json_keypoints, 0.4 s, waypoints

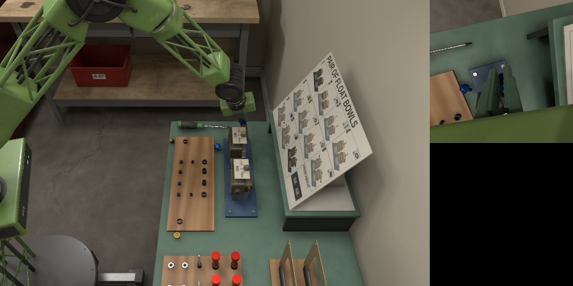R 953 66 988, 31 17 -93, 93 -27 26, 9. Base. Camera 596 -762 1866, 19 64 -75, 96 -28 1
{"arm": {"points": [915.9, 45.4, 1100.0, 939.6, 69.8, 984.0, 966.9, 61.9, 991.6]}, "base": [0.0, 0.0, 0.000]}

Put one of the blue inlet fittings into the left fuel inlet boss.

{"arm": {"points": [913.9, 36.2, 1099.5, 941.9, 59.4, 984.7, 960.4, 54.0, 989.9]}, "base": [-0.1, 0.0, 0.000]}
